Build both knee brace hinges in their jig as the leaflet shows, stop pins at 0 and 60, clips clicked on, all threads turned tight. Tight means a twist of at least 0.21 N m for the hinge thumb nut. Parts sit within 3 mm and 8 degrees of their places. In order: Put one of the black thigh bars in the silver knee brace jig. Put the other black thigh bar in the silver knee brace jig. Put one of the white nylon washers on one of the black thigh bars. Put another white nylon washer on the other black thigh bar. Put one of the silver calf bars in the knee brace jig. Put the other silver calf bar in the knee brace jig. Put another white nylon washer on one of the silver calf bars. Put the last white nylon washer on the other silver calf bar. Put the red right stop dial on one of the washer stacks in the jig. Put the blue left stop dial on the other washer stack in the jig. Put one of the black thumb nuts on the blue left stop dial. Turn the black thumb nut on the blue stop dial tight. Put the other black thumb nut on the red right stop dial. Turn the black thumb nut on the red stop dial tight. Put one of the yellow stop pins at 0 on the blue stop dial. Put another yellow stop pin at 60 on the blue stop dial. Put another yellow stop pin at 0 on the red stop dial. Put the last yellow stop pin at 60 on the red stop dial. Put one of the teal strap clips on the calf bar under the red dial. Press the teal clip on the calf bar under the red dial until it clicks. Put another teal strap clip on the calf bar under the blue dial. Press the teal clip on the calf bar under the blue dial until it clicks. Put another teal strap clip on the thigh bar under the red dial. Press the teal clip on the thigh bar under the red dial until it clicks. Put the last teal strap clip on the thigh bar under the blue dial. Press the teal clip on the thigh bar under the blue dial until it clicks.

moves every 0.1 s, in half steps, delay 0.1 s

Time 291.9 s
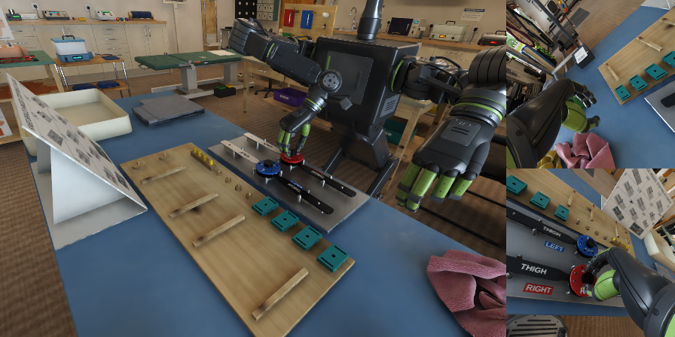C533 R533594422500600500403501478019t513530624i524565625m507563625r490541557l478541551e496523465 L569565331501600499575500566025t515473624i524433625m506433625r490460566l479461560e657539364

R501496503500612500500
R500498504502612501500e536534463
R501498503502612501500
R501498503500610500500
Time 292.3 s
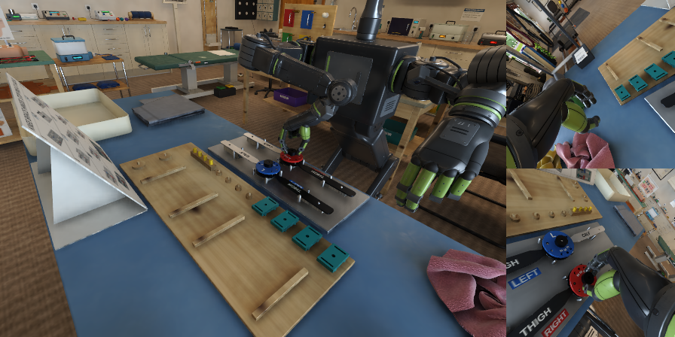C533 R533595422501600501419500558019t514530624i524565625m507563625r490542556l478541551e502532457 L569565331501600499575500566025t515473624i524433625m506433625r490460566l479461560e657539364

R501496503499610502500e510506491
R501496503499610502500
R499498502500610500500
R499498504500610500500t505517495r500501500
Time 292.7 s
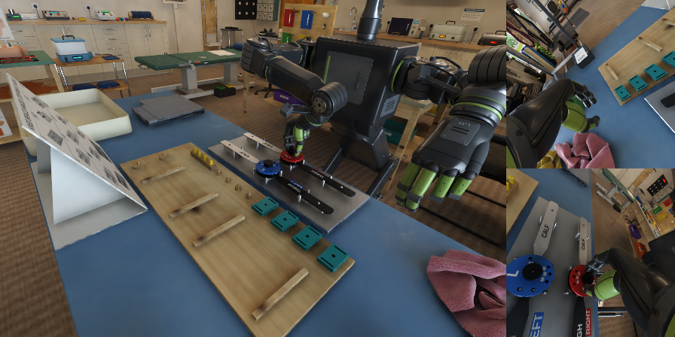C533 R533595422500600501488499599019t514530624i524565625m507563625r490542556l478541551e501534458 L569565331501600499575500566025t515473624i524433625m506433625r490460566l479461560e657539364

R499498504500610500500e464504531
R499498502500610500500
R499496504499612502500
R500498504497612501500
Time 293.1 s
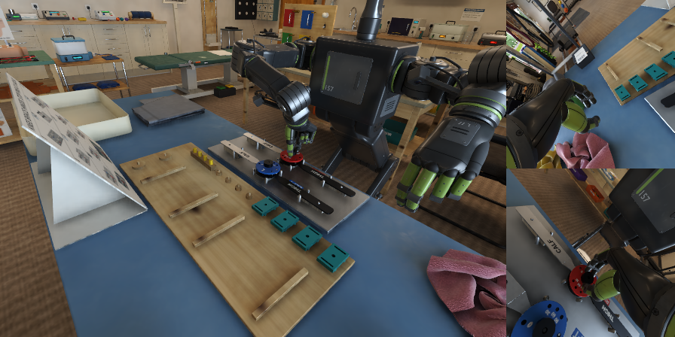C533 R533595422500600501566499575019t515530624i524565625m507563625r490543556l478541551e492535467 L569565331501600499575500566025t515473624i524433625m506433625r490460566l479461560e657539364

R500498504498610499500e441508578
R500498504500610500500
R500498504500610500500
R500498504497612501500
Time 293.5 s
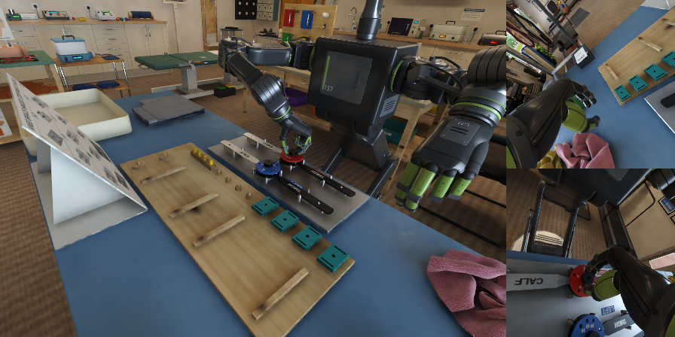C533 R533595422500600501600500502019t515530624i524565625m507563625r490543556l478541551e480535485 L569565331501600499575500566025t515473624i524433625m506433625r490460566l479461560e657539364

R500498504497606501500t502510498i499495499m499496499
R501498503497594501500t500501500i500499500m500499500e493428549
R503498503497582501500t500498500i500502500m500502500e520384521
R503498503498532499500t500497500i500504500m501505500
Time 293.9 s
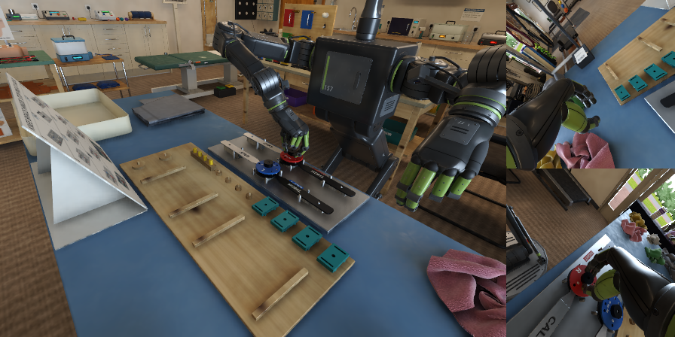C533 R533595422500600501576500435021t514527625i524565625m507563625r490543556l478541551e479518496 L569565331501600499575500566025t515473624i524433625m506433625r490460566l479461560e657539364

R502498505500466500500t501495500i500506500m500507500r500499502l500499501
R500498504500426500500i500503500m500506500l500499503
R499496504499406497500r500498506
R501496503501394498500r500499504l501499505
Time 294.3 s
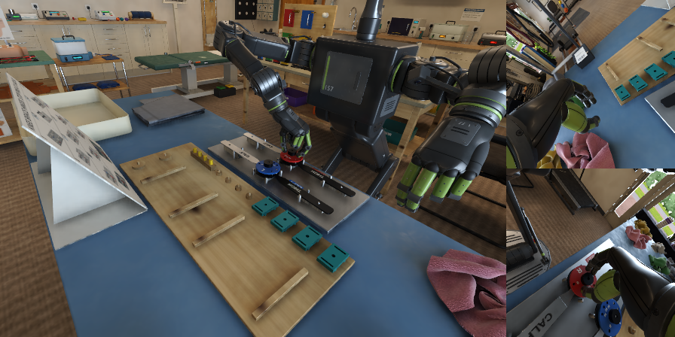C533 R533594422500600500596500473032t515523625i524570625m507570625r490541559l478540553e478529491 L569565331501600499575500566025t515473624i524433625m506433625r490460566l479461560e657539364

R503496503500388500500
R503496503500388500500t500500499r500500502l500500503
R501498503500388500500r500500502l500500502
R501498503499388502500t500501500r500500502e563492418
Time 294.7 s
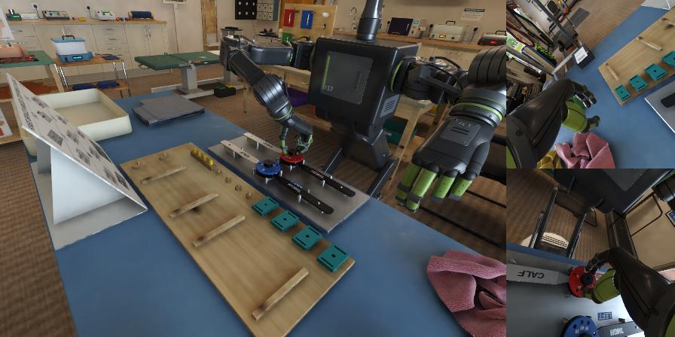C533 R533594422501600500585499553032t515523624i524570625m507571625r490541563l478540558e487535473 L569565331501600499575500566025t515473624i524433625m506433625r490460566l479461560e657539364

R501500503499388502500r500500502l501500501
R499498504499388502500r500500502l501500501
R499498504499388502500
R499498502499388504500
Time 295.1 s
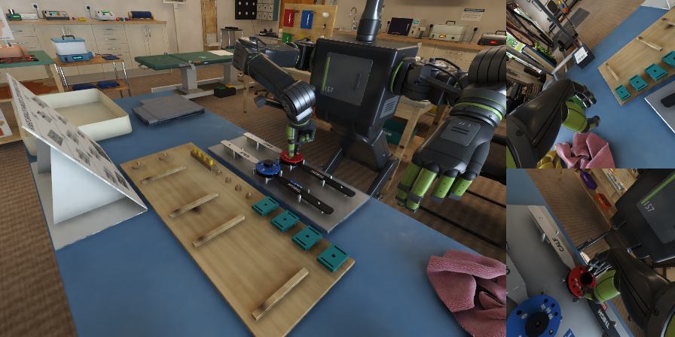C533 R534594422502600500517499599031t515524624i524570625m507571625r490541565l479539559e499533461 L569565331501600499575500566025t515473624i524433625m506433625r490460566l479461560e657540364

R499500502499388504500
R499498502499388504500
R499498504499388502500
R499498504499390502500
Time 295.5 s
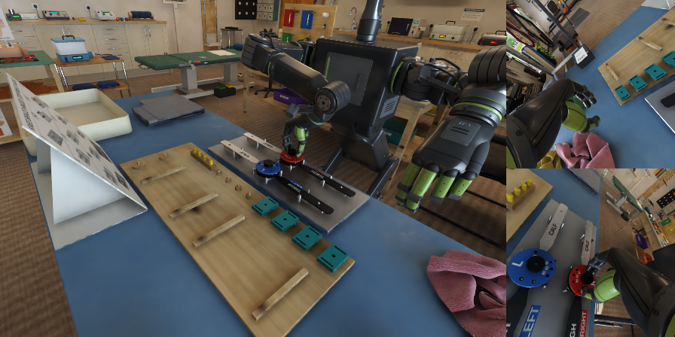C533 R533594422501600500438500578031t515524624i524570625m507571625r490541565l479539559e504529457 L569565331501600499575500566025t515473624i524433625m506433625r490460566l479461560e657540364

R499500502500390500500e485496511
R499498502500390500500e475500518
R499498502500390500500e467496528
R499500502499390502500e471464536
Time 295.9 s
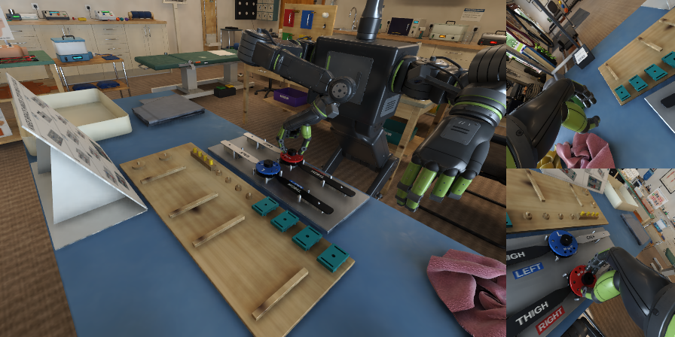C533 R533594422501600501400501507031t515524624i524570625m507571625r490541565l479539559e499527461 L569565331501600499575500566025t515473624i524433625m506433625r490460566l479461560e657539364

R499498502500390500500
R499498502500390500500
R499498502501390498500
R497500503501390498500t500505500i500496500m500495500
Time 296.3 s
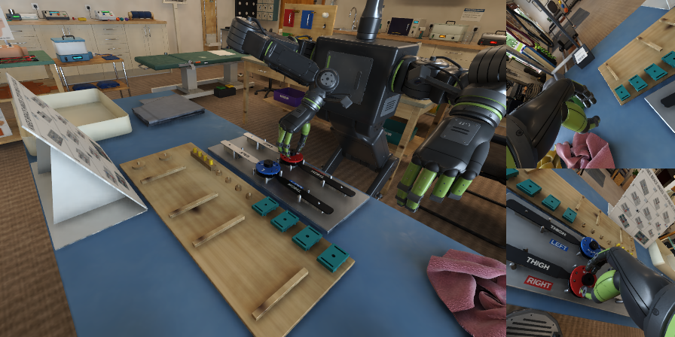C533 R534594422500600501428501431031t515524624i524570625m507571625r490541565l479539559e489520475 L569565331501600499575500566025t515473624i524433625m506433625r490460566l479461560e657539364

R497500503501390498500
R499500502498396499500t500505500i500496500m500495500
R500498500496436499500t500500499i500496500m500495500
R498496499499478497500t500506498i500498499m499498499
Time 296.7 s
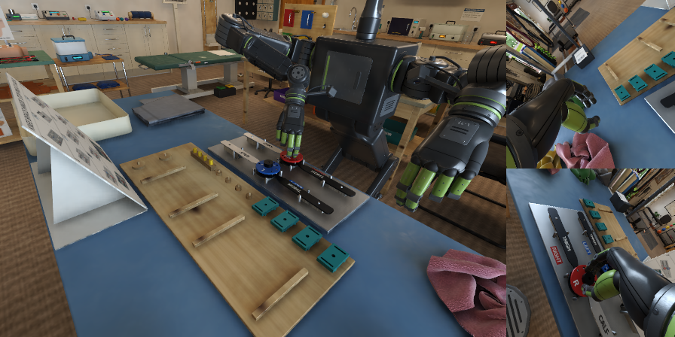C533 R534594423499600500489500401022t515527625i524565625m507565625r490541565l479539559e480520492 L569565331501600499575500566025t515473624i524433625m506433625r490460566l479461560e657539364

Rt501519494i499493498m499492497r500500498l500500498
Rt503531488i498488496m499488494r500500497
Rt503531487i498486495m500485493l501500497
R499498502498508499500t503530488i498486495m500484493r500500497
